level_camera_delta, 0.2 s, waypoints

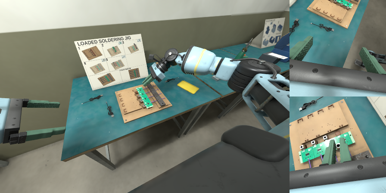R 1 367 466, -70 70 -15, -21 0 98, 11. L -282 269 170, 60 64 48, 62 0 -78, 110. Base. Head -23 46. Camera 448, 0 72 69, 100 0 0

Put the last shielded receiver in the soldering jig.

R464512491501485500489 L500500500500500500500 B500500500
